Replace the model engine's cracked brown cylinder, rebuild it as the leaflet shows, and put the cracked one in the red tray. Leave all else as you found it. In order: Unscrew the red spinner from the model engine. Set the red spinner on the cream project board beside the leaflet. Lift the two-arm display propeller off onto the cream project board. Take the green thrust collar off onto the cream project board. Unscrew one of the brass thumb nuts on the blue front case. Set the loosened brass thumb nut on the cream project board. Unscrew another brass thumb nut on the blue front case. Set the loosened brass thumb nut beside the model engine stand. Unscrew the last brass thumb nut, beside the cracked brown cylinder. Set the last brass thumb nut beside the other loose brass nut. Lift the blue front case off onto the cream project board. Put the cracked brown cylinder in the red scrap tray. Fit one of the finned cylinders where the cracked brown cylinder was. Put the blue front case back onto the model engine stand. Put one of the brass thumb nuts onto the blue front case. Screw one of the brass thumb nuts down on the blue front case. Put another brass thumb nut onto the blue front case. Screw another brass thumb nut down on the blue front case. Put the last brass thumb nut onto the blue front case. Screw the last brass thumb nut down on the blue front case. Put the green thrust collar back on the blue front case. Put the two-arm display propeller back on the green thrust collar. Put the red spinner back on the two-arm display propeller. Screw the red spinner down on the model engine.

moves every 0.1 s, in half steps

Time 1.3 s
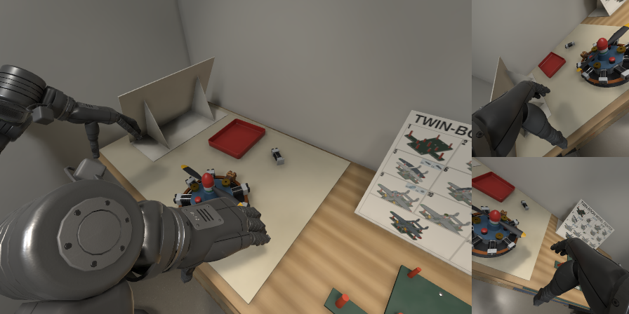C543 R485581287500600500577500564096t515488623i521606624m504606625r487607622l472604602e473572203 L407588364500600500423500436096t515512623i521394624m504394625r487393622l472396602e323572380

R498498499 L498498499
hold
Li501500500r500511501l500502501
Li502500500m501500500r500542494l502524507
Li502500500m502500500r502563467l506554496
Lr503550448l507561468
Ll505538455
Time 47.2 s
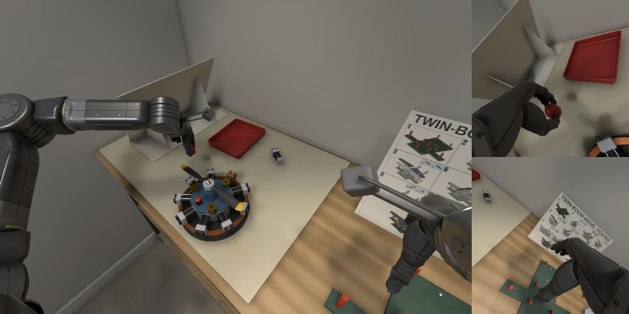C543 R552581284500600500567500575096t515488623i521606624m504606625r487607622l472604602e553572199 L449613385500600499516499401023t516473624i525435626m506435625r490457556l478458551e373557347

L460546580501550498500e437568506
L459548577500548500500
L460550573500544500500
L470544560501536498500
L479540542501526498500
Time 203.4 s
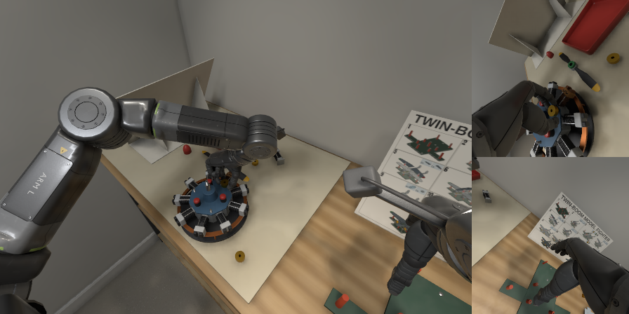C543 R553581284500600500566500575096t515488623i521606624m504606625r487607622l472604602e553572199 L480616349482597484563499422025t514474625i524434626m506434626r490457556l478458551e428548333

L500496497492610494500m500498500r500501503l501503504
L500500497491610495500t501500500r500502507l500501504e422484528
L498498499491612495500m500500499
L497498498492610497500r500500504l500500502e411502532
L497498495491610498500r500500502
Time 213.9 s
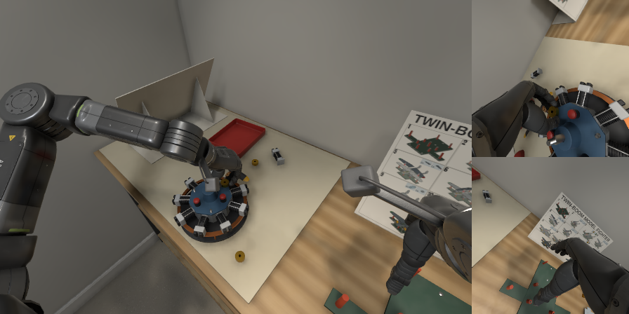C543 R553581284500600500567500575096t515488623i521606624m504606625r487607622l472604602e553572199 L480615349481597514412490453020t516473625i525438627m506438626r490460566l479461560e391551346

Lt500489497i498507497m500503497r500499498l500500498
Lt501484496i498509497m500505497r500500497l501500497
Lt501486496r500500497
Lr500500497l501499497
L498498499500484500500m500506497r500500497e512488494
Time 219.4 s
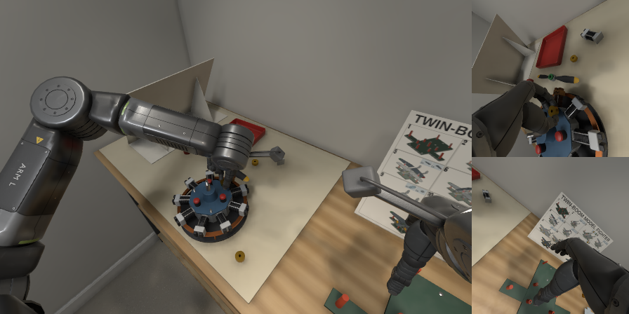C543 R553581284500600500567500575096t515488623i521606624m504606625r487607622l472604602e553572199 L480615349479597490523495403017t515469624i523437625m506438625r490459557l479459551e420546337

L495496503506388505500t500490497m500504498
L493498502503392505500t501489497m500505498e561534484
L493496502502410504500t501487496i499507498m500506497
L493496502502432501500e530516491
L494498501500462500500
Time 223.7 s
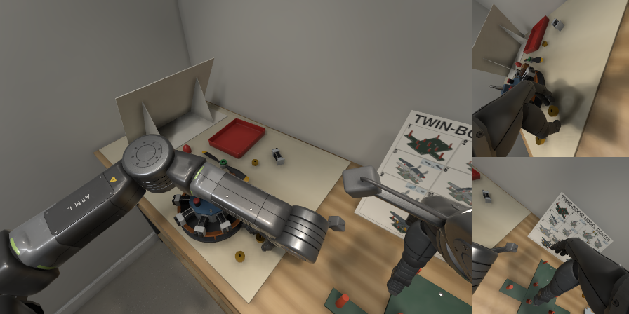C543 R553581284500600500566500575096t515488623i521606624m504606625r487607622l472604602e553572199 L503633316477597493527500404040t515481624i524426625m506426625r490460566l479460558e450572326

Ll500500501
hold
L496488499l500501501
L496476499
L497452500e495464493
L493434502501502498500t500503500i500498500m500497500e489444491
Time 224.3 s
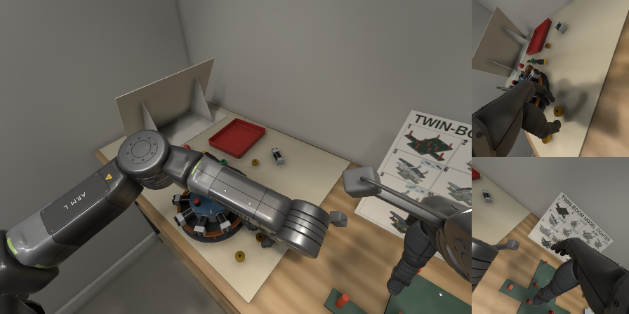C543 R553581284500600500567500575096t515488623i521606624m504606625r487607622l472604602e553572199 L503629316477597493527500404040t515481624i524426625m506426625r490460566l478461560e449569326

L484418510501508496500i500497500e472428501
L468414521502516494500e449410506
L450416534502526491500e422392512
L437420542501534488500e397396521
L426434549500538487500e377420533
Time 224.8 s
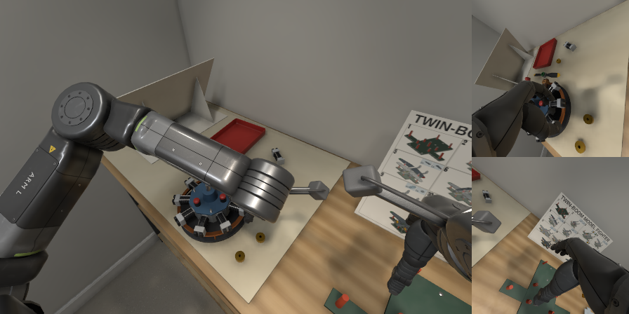C543 R553581284500600500566500575096t515488623i521606624m504606625r487607622l472604602e553572199 L493607324483599499507500400046t515483624i524423625m506423625r490460566l478461560e433546328

L422446553498540486500e365444539
L421456558498542483500e352470546
L420466556498544483500
L426478551498540486500e364534553
L437486544497532488500
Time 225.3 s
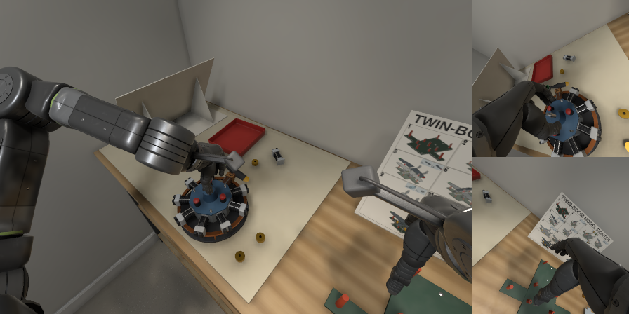C543 R553581284500600500566500575096t515488623i521606624m504606625r487607622l472604602e553572199 L474598338497600501471500404046t515483624i524423625m506423625r490460566l478461560e397541340

L455498531498522493500
L474506517498514496500
L489504507
L496500502500502500500
L498498499
hold
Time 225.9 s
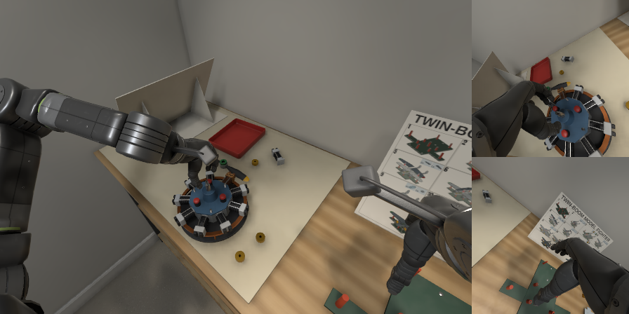C543 R553581284500600500567500575096t515488623i521606624m504606625r487607622l472604602e553572199 L470599341500600500462500408046t515483624i524423625m506423625r490460566l478461560e384547343

hold
hold
hold
L501498498
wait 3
L496508499
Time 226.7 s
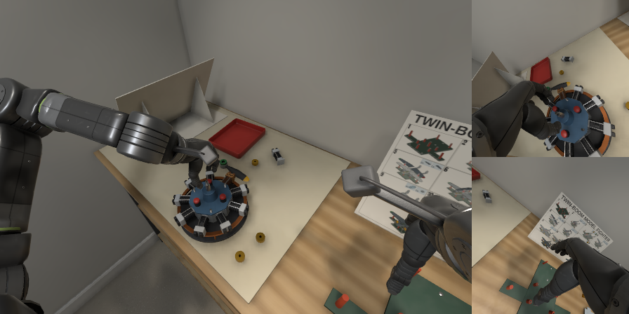C543 R553581284500600500566500575096t515488623i521606624m504606625r487607622l472604602e553572199 L470599341500600500462500407046t515483624i524423625m506423625r490460566l478461560e385547343

L496520499
L497536498
L498548499
L498548499
L497538500
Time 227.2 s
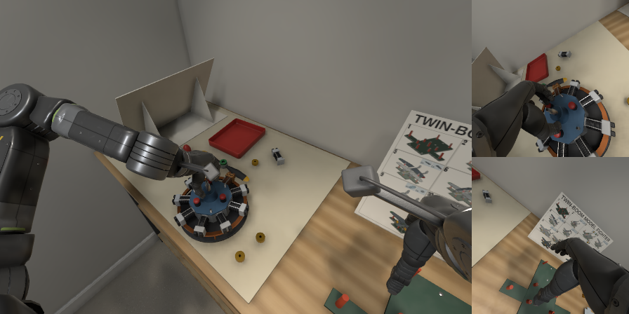C543 R553581284500600500567500575096t515488623i521606624m504606625r487607622l472604602e553572199 L470610341500600500462500407046t515483624i524423625m506423625r490460566l478461560e386551346

L498526499
L498516499
hold
hold
hold
Lt500495500i500504500m500505500
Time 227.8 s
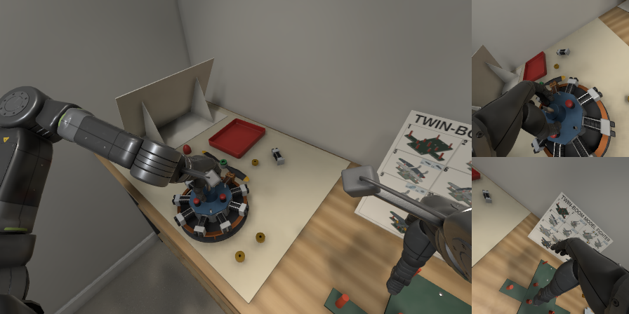C543 R553581284500600500566500575096t515488623i521606624m504606625r487607622l472604602e553572199 L470613341500600500462500407045t515483624i524423625m506423625r490460566l478461560e387553347

hold
Lt500495500i500505500m500505500
Lt500496500i500504500m500505500
Li500504500m500505500
Lt500497500i500504500m500505500
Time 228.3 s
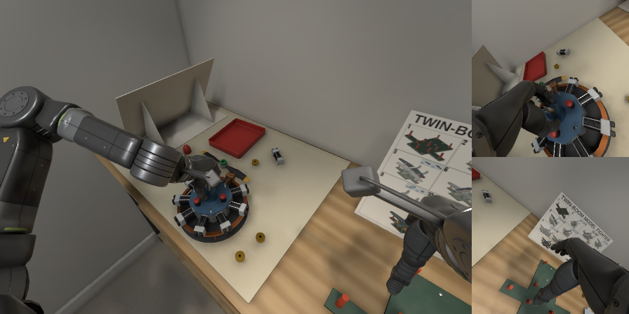C543 R553581284500600500567500575096t515488623i521606624m504606625r487607622l472604602e553572199 L470613341500600500462500407032t515478624i524430625m506431626r490460566l478461560e387553347

Lt500502500i500504500m500500499
Li500504500
Lt500493499i499501500m500504499
Lt501482496i499506498m500510497r500500497l501499498
Lt501482496i499507498
Lt501482496i499508498m499510497r500500497l501500497
Lt501481495i498509498m499511497r500500497l500500498
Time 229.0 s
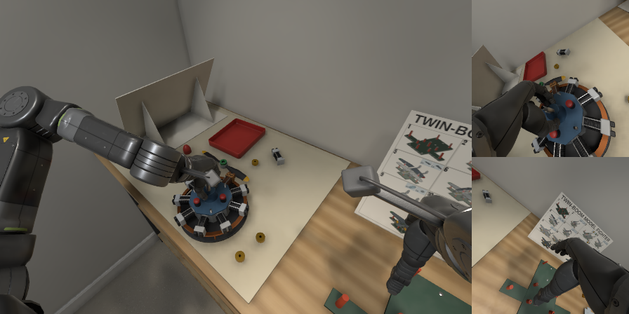C543 R553581284500600500567500575096t515488623i521606624m504606625r487607622l472604602e553572199 L470613341500600500462500407029t515476624i524432625m506432625r490460563l479460557e387553347

Lt502480495r500500497l500500498
Li499510497m500511496r500500497l500500498
Lt502479495r500500497l501499498
Lt502477493i499511497m500513495l501499498
Lt502476493r500499497l500499498e500494497
L498488499l500500498
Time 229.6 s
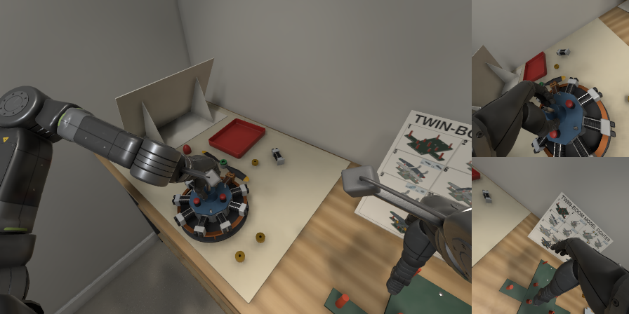C543 R553581284500600500567500575096t515488623i521606624m504606625r487607622l472604602e554572199 L470613341500600500462500407029t515476624i524433625m506432625r491460558l479459553e387552346

L497472498l500499498
L498450499r499499499
L498436499t502475493i498511497l500499499
L498426499t502474492i498512497m500514495r499499499
L496426499t502473491m500515494r500498499e490472484
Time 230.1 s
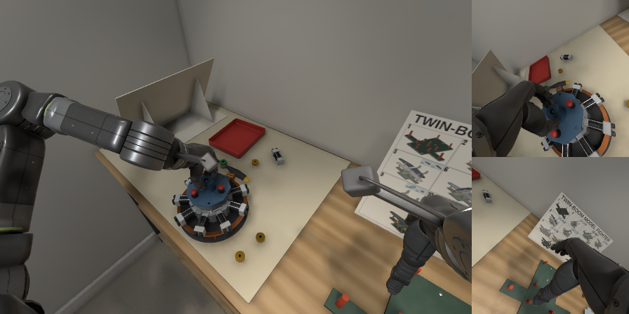C543 R553581284500600500566500575096t515488623i521606624m504606625r487607622l472604602e554572199 L470603341500600500462500407028t515476624i524433625m506432625r490458556l479458551e385548344

L493436505500498500500i498513496
L486452514500494500500
L470468535500488500500
L454480555500482500500
L437496573500476500500e446520503
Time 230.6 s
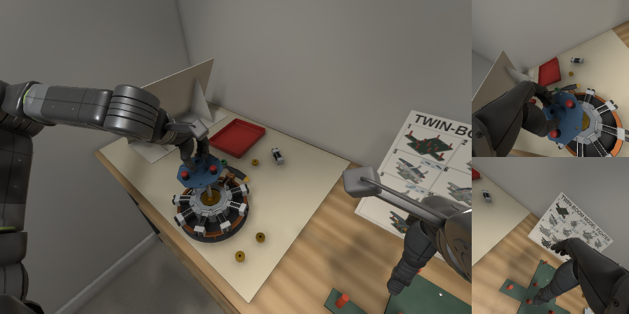C543 R553581284500600500567500575096t515488623i521606624m504606625r487607622l472604602e553572199 L464590348500600500469500405028t515476624i525433625m507432625r490457556l478458551e379546342

L429512584500472500500e442528505
L426528587500472500500e443540508
L430542582500472500500e450544509
L435560576500474500500e455546508
L441574568502476501500e461546507
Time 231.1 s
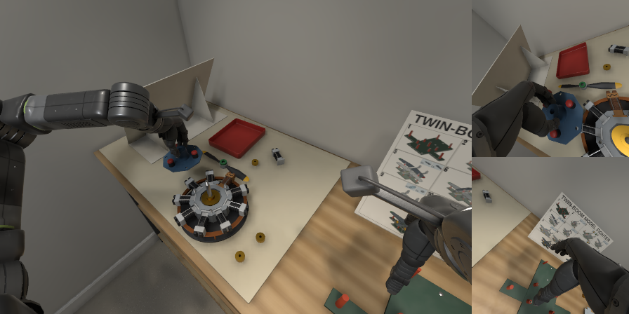C543 R553581284500600500567500575096t515488623i521606624m504606625r487607622l472604602e553572199 L447598369500600499493499400028t515476624i525433625m507432625r490457556l478458551e365556344

L451590556502482501500e470550509
L462600544502486501500e475546509
L475594529501490498500e487538507
L486580514501494498500e495526506
L495560503e502522507
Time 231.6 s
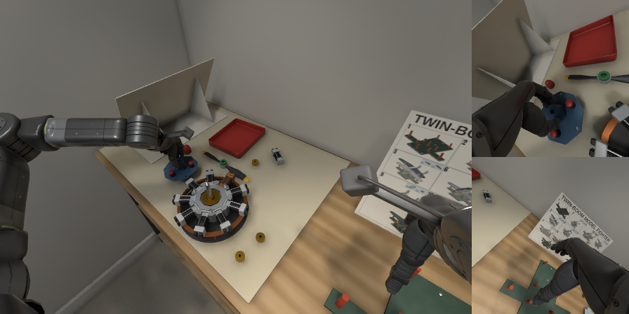C543 R552581284500600500567500575096t515488623i521606624m504606625r487607622l472604602e554572199 L438622379500600500504500400028t515476624i525433625m507432625r490457556l478458551e360566346

L498542499e503514505
L500524497t503473491m499516493
L498512499t502479494i498509497m499512495
L500504497t501493499i499503500m500504499
Lt499500500i500499500m501499500
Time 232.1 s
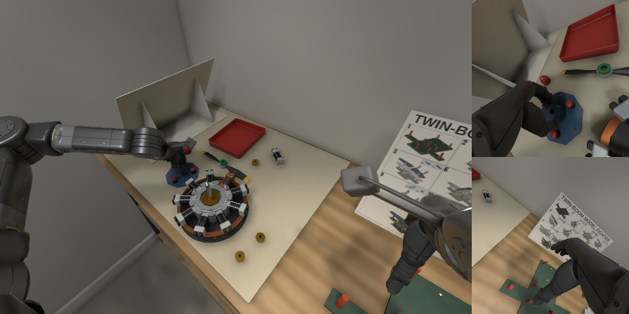C543 R552581284500600500567500575096t515488623i521606624m504606625r487607622l472604602e554572199 L438629380501600500504500400029t515476624i524433625m506432625r490457556l478458551e360568347

Lt500501500i500499500m501498500
Lt500501500i500498500m500498500
Lt500502500i500498500m500498500
Lt500505500i500494500m500494500r500501501l500501501
Lt500507500i500492500m500492500r500501502
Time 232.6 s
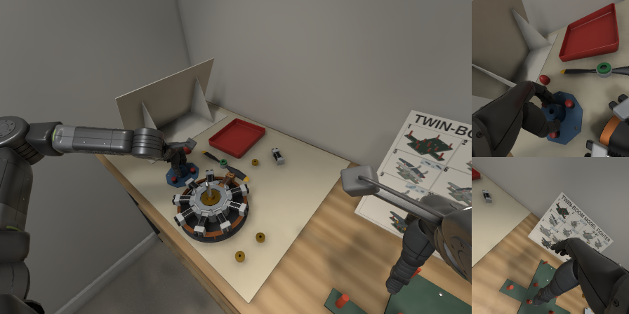C543 R553581284500600500567500575096t515488623i521606624m504606625r487607622l472604602e554572199 L438629379500600500504500400037t515480625i525429625m507428625r490457556l478458551e360568347

Lt500505500i499494500m500495500r500502506l500502505
Lt500502500r500501504l500501504
Lr500503504l501502504
Lt500499500r500501505l501501504
hold
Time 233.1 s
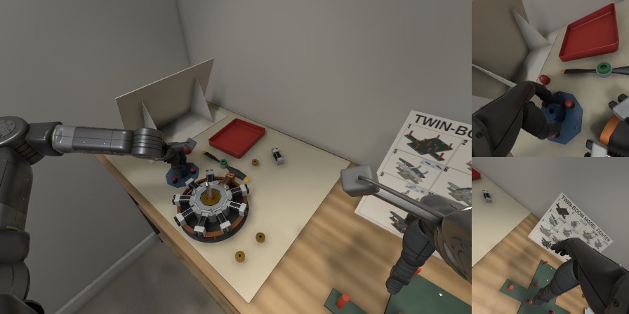C543 R552581284500600500566500575096t515488623i521606624m504606625r487607622l472604602e554572199 L438629379500600500504500400047t515484625i524423625m507423625r490460563l479461557e360568347

hold
hold
Lr500500501l500500501
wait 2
L500486497
L500474497
L501462498500502500500
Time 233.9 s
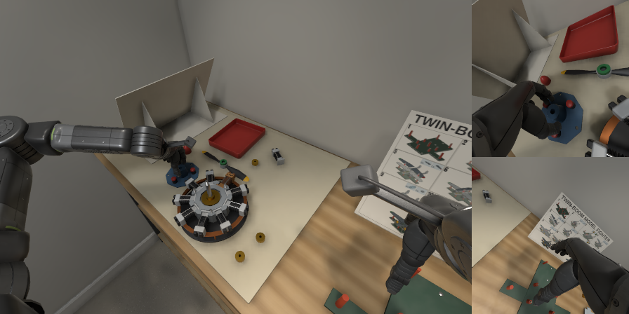C543 R552581284500600500567500575096t515488623i521606624m504606625r487607622l472604602e554572199 L438627379501600500504500400046t515484625i524423625m507423625r490460566l479461560e360568346

L504460495500506500500t500497500i500503500m500503500
L513464490500520500500t500495500i500505500m500505500
L524468486500536500500t500495500m500505500
L533474480500552500500t500499500i500501500m500501500
L541478477500562500500t501492499i500504500m499504499r500500499l500499499e488500496
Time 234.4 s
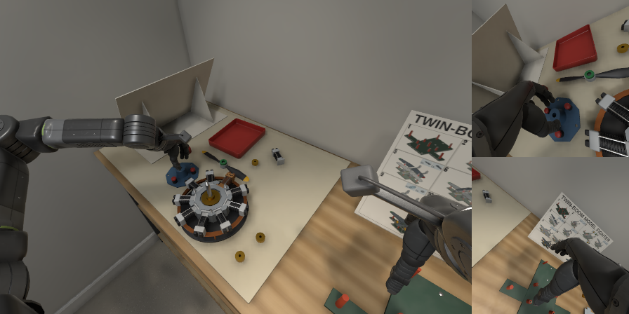C543 R552581284500600500567500575096t515488623i521606624m504606625r487607622l472604602e554572199 L443619377500600500481500402037t515479625i524427625m507427625r490460566l479461560e358567345

L545482475500570500500t500498500i500502500m500502500r499500500l500499500e491496495
L548482474500572500500t501493498i500504499m500504499r500500499l500500499
L547486473500572500500t500502500i501500500m500500501r500500501l501500500
L547488473501572498500i500499500m500499500
L548490472501574498500
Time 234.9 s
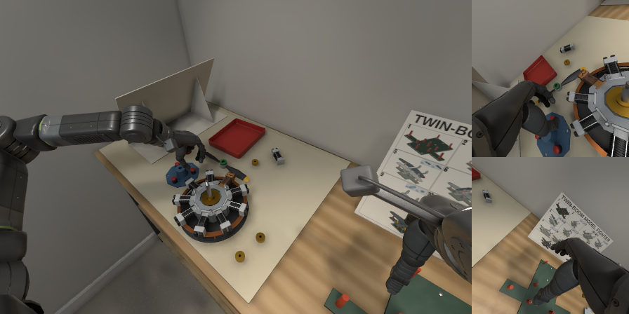C543 R552581284500600500567500575096t515488623i521606624m504606625r487607622l472604602e554572199 L455615371499600500427499431031t515476624i524430625m506430625r490460566l479461559e358567345

L547490473501574498500
L548492474500574500500e530496511
L548492474500574500500
L547494473500572500500
L548496472498574499500
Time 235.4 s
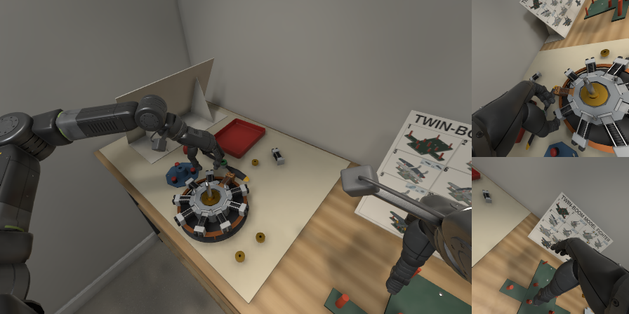C543 R553581284500600500567500575096t515488623i521606624m504606625r487607622l472604602e554572199 L467614364499600500401499488033t515477624i524429625m506429625r490460566l479461559e367568349

L547498473498574499500
L545500475501572498500
L540502475501564498500e571510513
L535506479501552498500e562510508
L522506485500536500500e545510505
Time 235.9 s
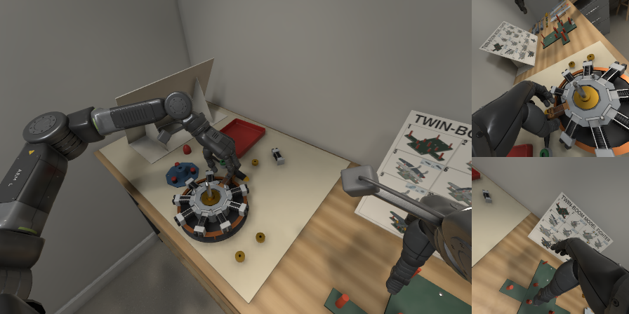C543 R553581284500600500567500575096t515488623i521606624m504606625r487607622l472604602e554572199 L479615359500600500411500545033t515477624i524429625m506429625r490460566l479461559e384571353

L512506491500522500500e529508502
L502504497e514504501
Le507500501
hold
hold
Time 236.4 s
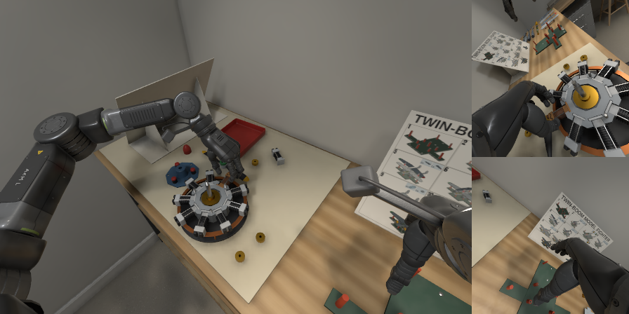C543 R553581284500600500567500575096t515488623i521606624m504606625r487607622l472604602e553572199 L480616358500600500415500553033t515477624i524429625m506429625r490460566l479461559e387572353

hold
L498510499
L498522499
L497534500
L497534500501502498500
L498530499
